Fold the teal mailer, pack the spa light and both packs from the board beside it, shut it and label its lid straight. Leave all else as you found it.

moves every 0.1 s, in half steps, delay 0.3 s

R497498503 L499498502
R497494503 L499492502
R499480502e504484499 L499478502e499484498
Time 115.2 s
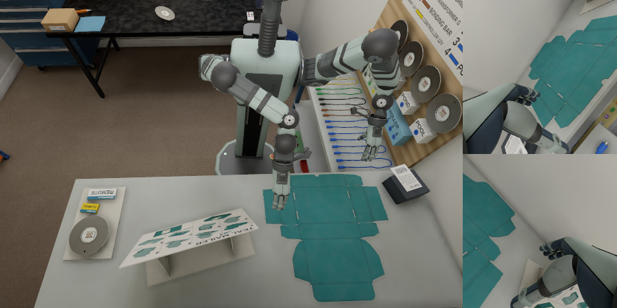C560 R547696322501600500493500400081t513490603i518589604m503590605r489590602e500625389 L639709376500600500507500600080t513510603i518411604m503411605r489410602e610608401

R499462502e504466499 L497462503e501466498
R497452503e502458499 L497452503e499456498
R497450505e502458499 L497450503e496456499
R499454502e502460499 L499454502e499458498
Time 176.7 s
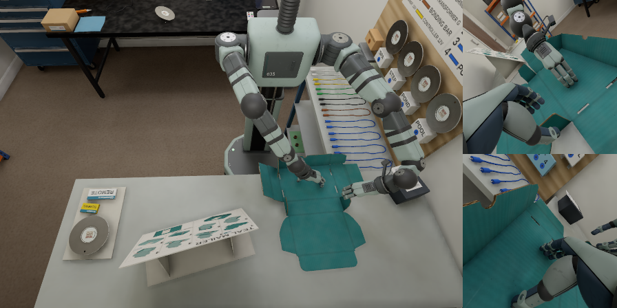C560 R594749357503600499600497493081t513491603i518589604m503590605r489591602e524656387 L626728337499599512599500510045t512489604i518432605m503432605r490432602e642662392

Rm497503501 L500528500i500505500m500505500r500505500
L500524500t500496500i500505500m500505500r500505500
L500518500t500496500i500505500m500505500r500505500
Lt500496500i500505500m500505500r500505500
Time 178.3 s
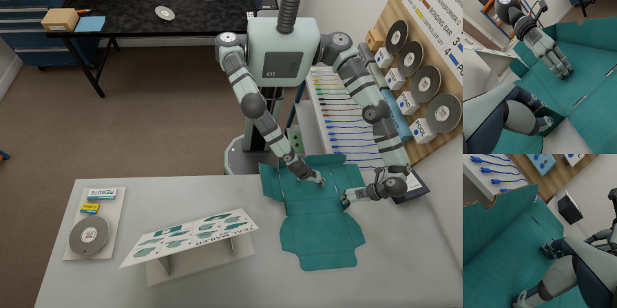C560 R594749357503600499600497493081t513491603i518589604m503590605r489591602e524656387 L624740335499599512600500507001t513471605i518457605m503457606r490457602e639671392

Lt502481492i499511495m501507496r501505498
L502502499t502480492r501505497
Lr501504498
L500500500i498509496m500506497
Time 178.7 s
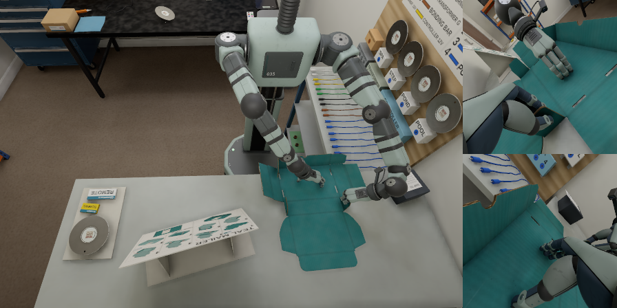C560 R594749357503600499600497493081t513491603i518589604m503590605r489591602e524656387 L624740335499599512600500507000t513470604i517459605m503458606r489459603e639671392

Rm498503501
hold
hold
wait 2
Le503486497
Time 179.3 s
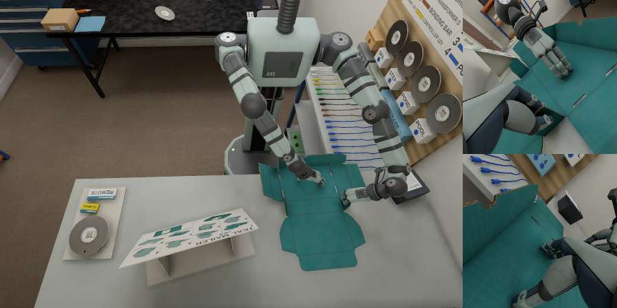C560 R594749357503600499600497493081t513491603i518589604m504590605r489591602e524656387 L624740335499599512600500507000t513470604i518459605m504459605r489459602e639671393

Le506470494
Le506466494
Le507466496
hold
Le503480497
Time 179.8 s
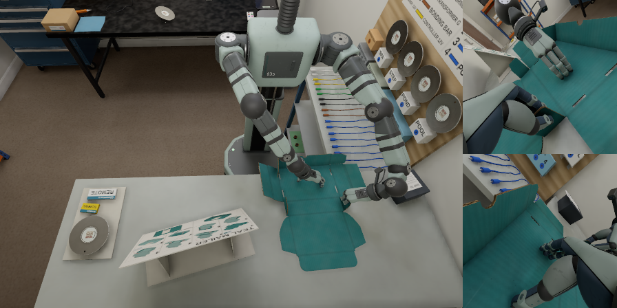C560 R594749357503600499600497493081t513491603i518589604m504590605r489591602e524656387 L624740335499599512600500507000t513470604i518459605m504459605r489459602e640668392

L501500504493500498500
Rm497503500 L498500513476500497500
L497500524461500497500
L499502536451500496500
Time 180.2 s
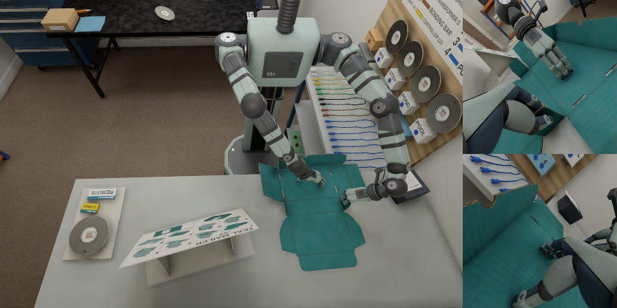C560 R594749357503600499600497493081t513491603i518589604m504590605r489591602e524656387 L624740335499599511600500507000t513470604i518459605m504459605r489459602e641662392

R497520503 L500504540446500496500e520430519
L501508544455500497500
L499514544470500499500
Rm496503501 L499520544487500500500
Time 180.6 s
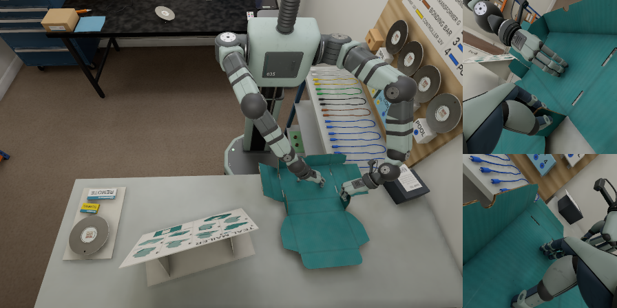C560 R594749357503600499600497493081t513491603i518589604m504590605r489591602e524656387 L624739339502598480600499507000t512470604i518460605m504459605r489459602e644643393

L498526542
L499532538502500499500t507480492m500505497r501504498
L500536535
L501540529
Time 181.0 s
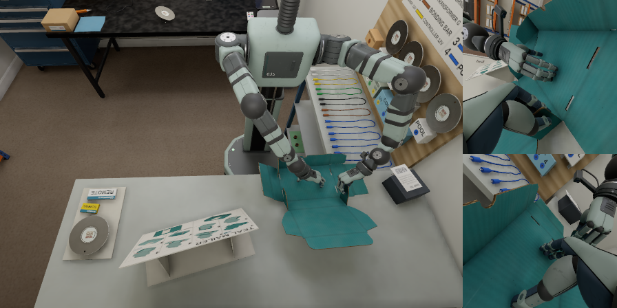C560 R594749357503600499600497493081t513491603i518589604m504590605r489591602e524656387 L624741346503592460600500507000t509470604i518459605m504459605r489459602e648637397

L501542525t509480492m501505498
L503538518
L505534515
L504522511
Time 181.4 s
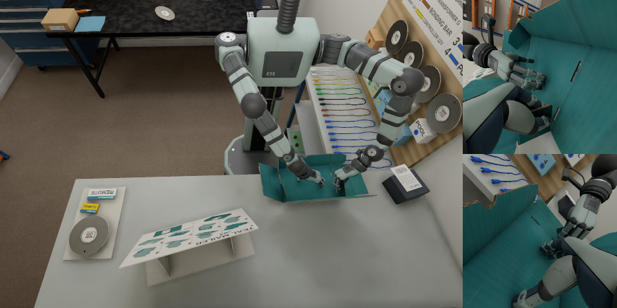C560 R594749357503600499600497493081t513491603i518589604m503590605r489591602e524656387 L623746352503591460600499507000t509470604i518459605m503459605r489459602e649639397

Rm497502501
hold
Lt508479492
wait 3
R499514502i500498501m497501501r500499500 Lt509479491
R498480501t500510502i500493501m499496500r500496500
R498440501t500513502i500490501m500492500r500492500
R501416502t499514500i500488500m502489499r500490500 Lt503480492i499509496m500506497r501503499
